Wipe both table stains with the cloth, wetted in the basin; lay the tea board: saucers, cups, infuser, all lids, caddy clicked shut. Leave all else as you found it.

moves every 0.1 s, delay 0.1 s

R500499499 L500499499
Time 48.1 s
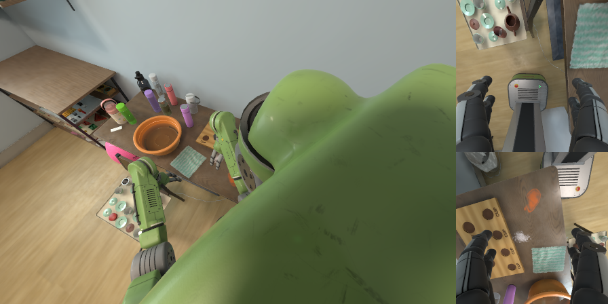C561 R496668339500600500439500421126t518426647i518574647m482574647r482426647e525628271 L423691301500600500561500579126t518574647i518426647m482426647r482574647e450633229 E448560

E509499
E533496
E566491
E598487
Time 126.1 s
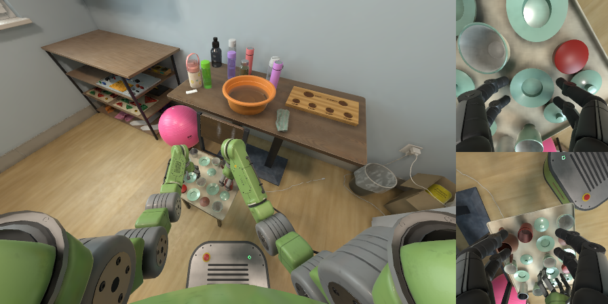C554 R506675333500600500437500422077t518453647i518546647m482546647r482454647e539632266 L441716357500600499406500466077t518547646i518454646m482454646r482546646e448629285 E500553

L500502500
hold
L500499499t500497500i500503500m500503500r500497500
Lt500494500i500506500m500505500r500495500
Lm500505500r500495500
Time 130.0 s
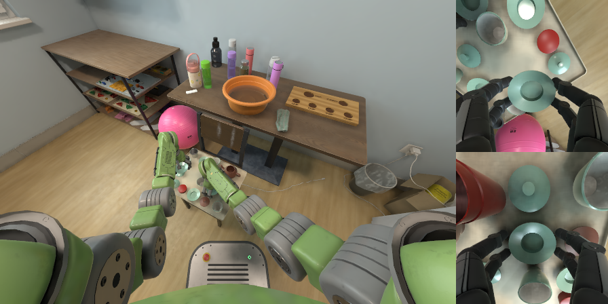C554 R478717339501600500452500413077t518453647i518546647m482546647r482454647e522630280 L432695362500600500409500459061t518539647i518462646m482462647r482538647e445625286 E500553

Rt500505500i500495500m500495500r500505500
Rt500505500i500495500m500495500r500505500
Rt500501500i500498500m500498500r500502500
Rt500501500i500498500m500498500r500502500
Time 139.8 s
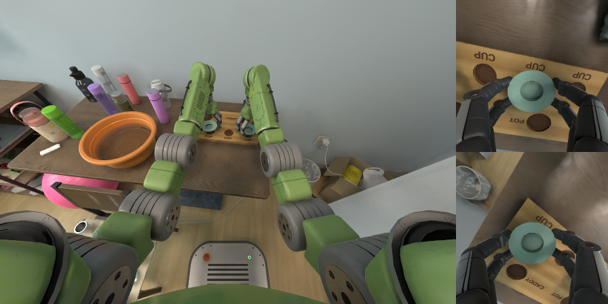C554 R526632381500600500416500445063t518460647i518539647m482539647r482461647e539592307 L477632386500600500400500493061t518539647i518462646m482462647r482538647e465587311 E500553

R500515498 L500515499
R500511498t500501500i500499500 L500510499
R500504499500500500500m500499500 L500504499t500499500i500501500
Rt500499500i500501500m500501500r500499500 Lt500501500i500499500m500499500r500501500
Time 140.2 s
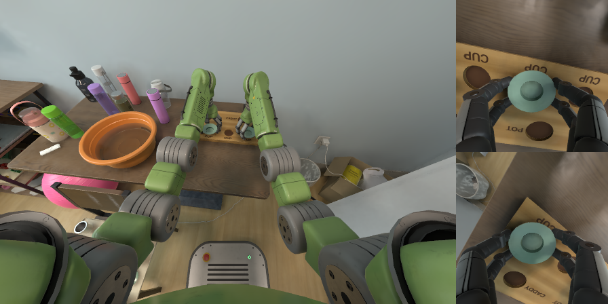C554 R526638381499600501416500445063t518460647i518539647m482539647r482461647e540596307 L477638386500600500400500493061t518539647i518462646m482463646r482538647e465590311 E500553

Rt500498500i500502500m500502500r500498500 L500501498t500502500i500498500m500498500r500502500
Rt500498500i500503500m500503500r500497500 Lt500503500i500497500m500497500r500503500
Rt500497500i500504500m500503500r500496500 Lt500503500i500496500m500496500r500504500
Rt500494500i500507500m500506500r500492500 Lt500505500i500493500m500492500r500508500
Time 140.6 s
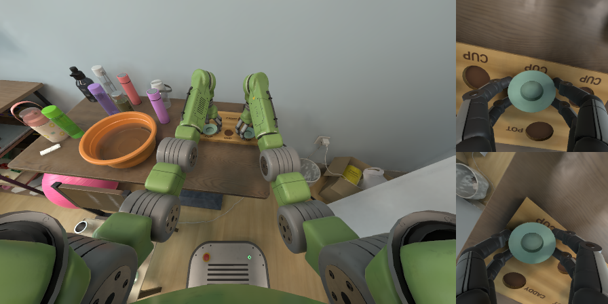C554 R526638381500600500416500445066t518458647i518540647m482541647r482460647e540596307 L477638386500600500400500493064t518541647i518461646m482461646r482539646e465591311 E500553

Rt500495500i500508500r500492500 Lt500505500i500491500m500490500r500510500
Ri500507500m500505500r500493500 Li500491500m500491500r500509500
Rm500502500r500495500 Li500493500m500493500r500507500
hold
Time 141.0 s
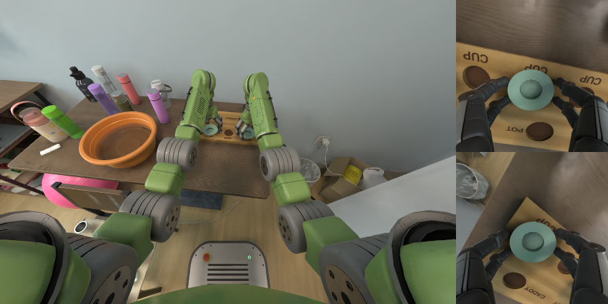C554 R526638381500600500416500445078t518453647i518547647m482546647r482453647e540596307 L477638386500600500400500493077t518546647i518454646m482453646r482547646e465591311 E500553

Ri500501500
Ri500498500r500499500 Lr500501500
Rr500501500 Li500500501m500500501
Lr500499501
R500498499 L500499499i500501501m500501501
R500491499i500499500r500502500 L500492498500500500500i500501500m500502500r500497500
R502482500 L500483498500501500500t500499500m500501500r500498500
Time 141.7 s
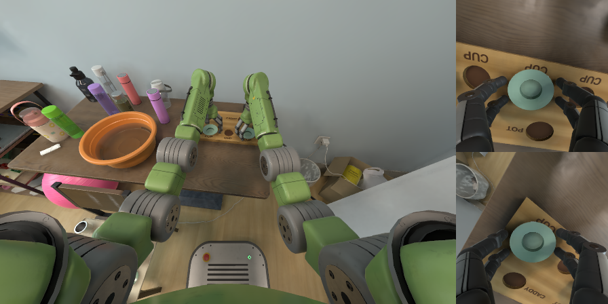C554 R526637381500600500416500445078t518453647i518547647m482547647r482452647e540595307 L477637386500600500400500493080t518546647i518451647m482451647r482549647e465590311 E500553

R506472501500502500500r500502500 L501473497500505500500t500498500i500504500m500503500r500496500
R510466503500503500500e504469507 L502466496500509500500t500501500i500501500m500501500r500499500e501489502
R514461505500504500500 L503462496500512500500t500501500i500501500r500499500
R518459507500504500500 L504461496500514500500t500499500i500502500m500503500r500498500
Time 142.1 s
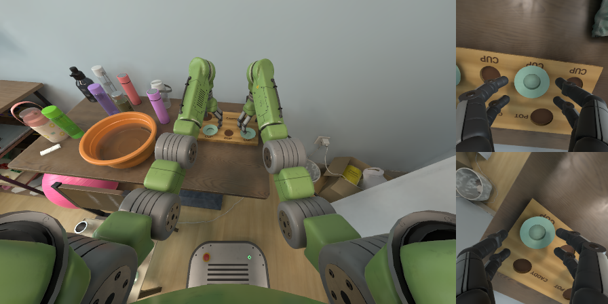C554 R530624383499600500414500449078t518453647i518547647m482547647r482453647e541584309 L478624385500600500400500505078t518546647i518453647m482452647r482547647e465584312 E500553

R519460508500504500500 L504461495500514500500t500501500m500501500
R518463507500504500500 L504463495500512500500t500499500
R515471505500504500500 L503469496499510500500m500501500
R511479503 L502477496499508500500
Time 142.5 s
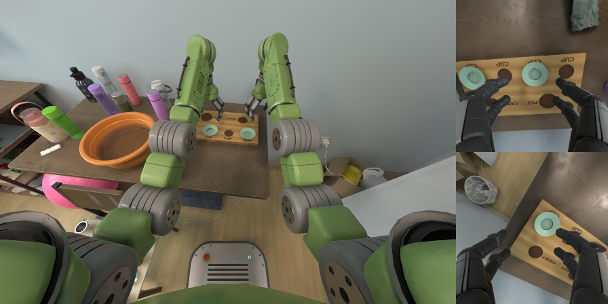C554 R537609386499600500412499453078t518453647i518547647m482547647r482453647e544573312 L480610384501600500403500522076t518546647i518454647m482454647r482545647e466574311 E500553

R506489501500501499500 L500488497500504500500i500501500r500498500
L499495498t500499500i500502500m500501500
hold
Li500500499r500501500
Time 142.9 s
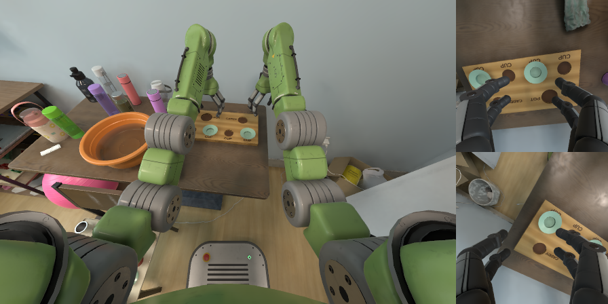C554 R539606387500600500411500455078t518453647i518547647m482547647r482453647e545567314 L480606383501600500404500527073t518545647i518456647m482455647r482544647e466568311 E500553

hold
Li500499500
Le501493501 B500500502
B500502506
Le501493501 B500503513
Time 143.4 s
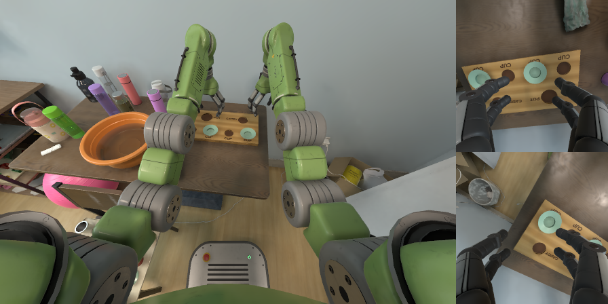C554 R539606387500600500411500455078t518453647i518547647m482547647r482453647e545567313 L480606383500600500404500527074t518545647i518455647m482455647r482544647e466568311 E500553

B500505521
B499507529
B499509536
B499510542
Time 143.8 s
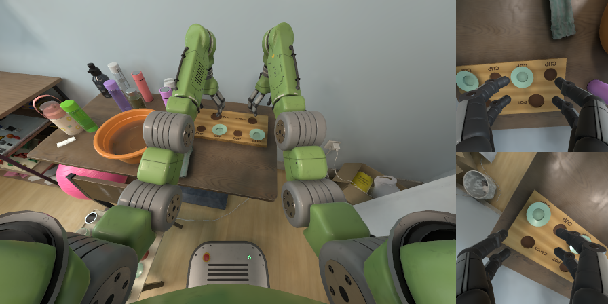C554 R539606387500600500411500455078t518453647i518547647m482547647r482453647e545567313 L480606383500600500404500527074t518545647i518455647m482455647r482544647e466567310 E500553

B499511548
B498513554
B498514560
B498516565
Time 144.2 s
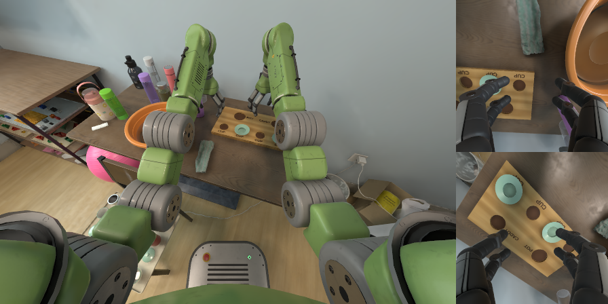C554 R539606387500600500411500455078t518453647i518547647m482547647r482453647e545567313 L480606383500600500404500527074t518545647i518455647m482455647r482545647e466567310 E500553

B498517569
B498517573
B498518576
L500499498 B497519579
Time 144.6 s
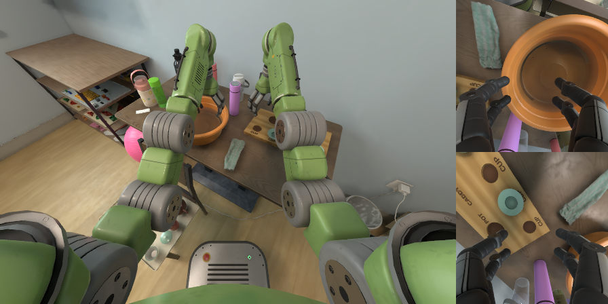C554 R539606387500600500411500455078t518453647i518547647m482547647r482453647e549567312 L480606383500600500404501527074t518545647i518455647m482455647r482545647e470567311 E500553

B497519581
B497519583
B497520583
B497520583
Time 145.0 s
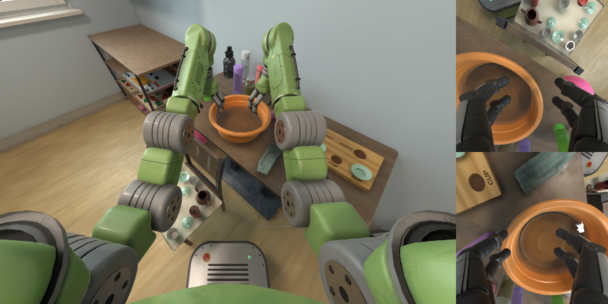C554 R539606387500600500411500455078t518453647i518547647m482547647r482453647e545567313 L480606383501600500404501527074t518545647i518455647m482455647r482545647e466567310 E500553

B498520583
B498519582
B497519581
B497519578
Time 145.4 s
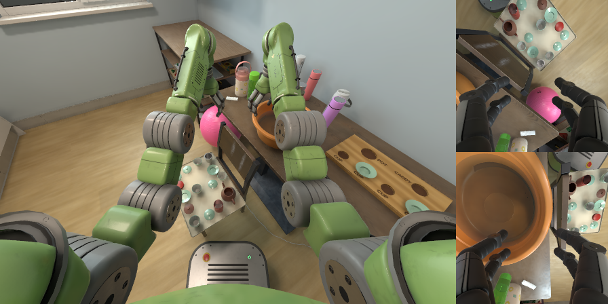C554 R539606387500600500411500455078t518453647i518547647m482547647r482453647e549567312 L480606383501600500404501527074t518545647i518455647m482455647r482545647e470567311 E500553

B498518575
B498517571
B498516567
B498515562
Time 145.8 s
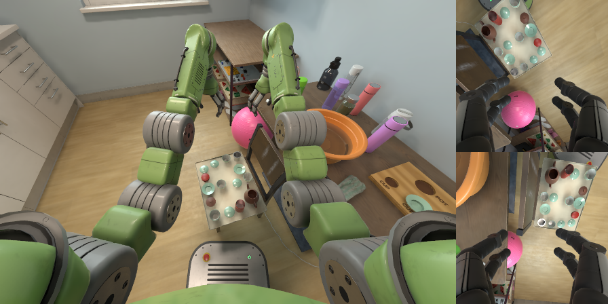C554 R540606387500600500411500455078t518453647i518547647m482547647r482453647e549567312 L480606383501600500404501527074t518545647i518455647m482455647r482545647e470567311 E500553

B498513557
B498512552
B499511546
B499509539
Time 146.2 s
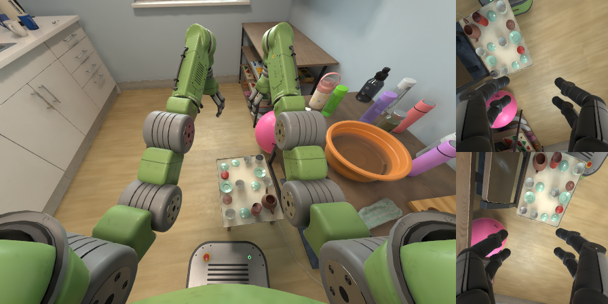C554 R539606387500600500411500455078t518453647i518547647m482547647r482453647e548567313 L480606383501600500404501527074t518545647i518455647m482455647r482545647e469567311 E500553

B499508533
B500506526
B500504518
B500503511
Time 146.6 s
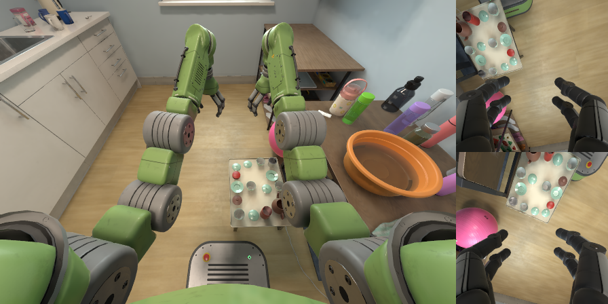C554 R540606387500600500411500455078t518453647i518547647m482547647r482453647e546567313 L480606383501600500404501527074t518545647i518455647m482455647r482545647e467567311 E500553

hold
hold
R501501498 L501501498t500501500i500499500m500500499r500501500
R504509495500501500500 L504509494500504500500t500502500i500498500m500498500r500502500
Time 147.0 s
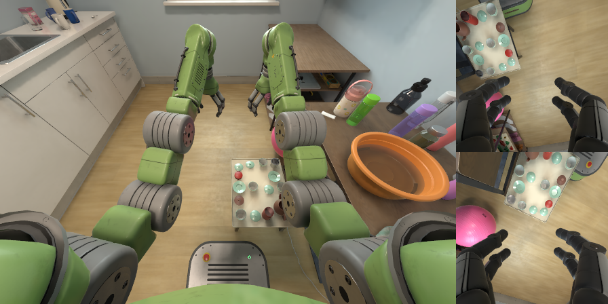C554 R539606387500600500411500455078t518453647i518547647m482547647r482453647e545568313 L480606383501600500404501527074t518545647i518455647m482455647r482545647e466567311 E500553

R508519492500502500500 L508520489500508501500m500498500
R512532489500503500500 L512532485500512501500i500499500
R515540487500504500500 L516540481500516500500
R517545486500504500500e508535486 L518544479500517500500
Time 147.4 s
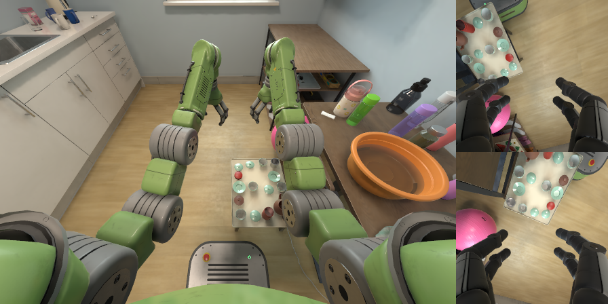C554 R544616384500600500409500458078t518453647i518547647m482547647r482453647e547576311 L484617379500600500409500541077t518546647i518454647m482454647r482546647e468574307 E500553

R518546486500505500500 L518546479500517500500
R517546485500505500500 L518547479500518500500
R517545486500504500500 L518546479500518500500
R518547486500504500500 L518546479500518500500
